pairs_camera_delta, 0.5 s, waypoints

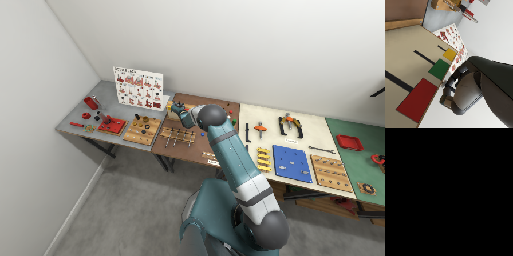R -95 -186 945, 20 -70 69, -98 -17 11, 0, tips 18 34 107, 19 54 108, 7 44 70. Base. Head 25 58. Camera 859, 0 -54 -84

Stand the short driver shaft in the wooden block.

position x=+0 y=+5 z=+7 rotation rx=-3.5 ry=-0.1 rz=+0.7 grip=+4 thumb thumb_x=+0 thumb_y=-4 thumb_z=+1 index index_x=+0 index_y=+3 index_z=+0 middle middle_x=+0 middle_y=+0 middle_z=+0 | head pan=-0.2 tilt=-0.1
